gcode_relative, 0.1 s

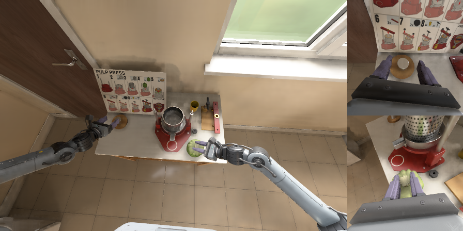R 353 -114 106, 25 70 -67, 94 -34 0, 28. L 471 399 107, 78 -14 -61, -18 -98 0, 68. Base. Head 4 66. Camera 219 4 802, 41 3 -91, 7 -100 0

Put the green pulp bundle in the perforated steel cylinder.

T1 G91 G1 X0.3 Y-0.1 Z8.0 A0.0 B0.0 C0.0 S0.3
